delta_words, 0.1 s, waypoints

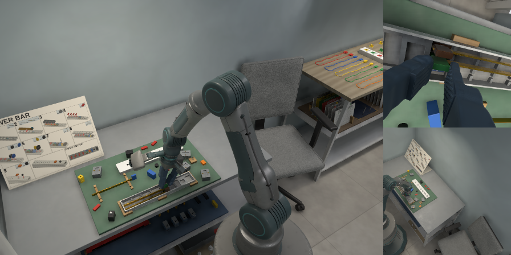R -109 1011 837, -22 97 -13, -83 -25 -49, 19. Base. Camera 1862, 1 64 77, 100 -1 0

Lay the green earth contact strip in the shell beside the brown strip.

R down 2 tipaway 0 close 10 B501499500
